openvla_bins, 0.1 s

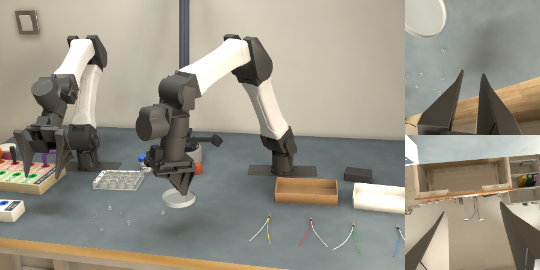R -404 98 1288, -8 80 -60, 100 4 -8, 75. L -49 129 1234, -16 93 34, 48 37 -79, 26. Camera 669, -5 -93 -37

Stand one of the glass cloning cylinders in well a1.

128 128 128 128 128 128 255 118 131 131 120 161 131 88
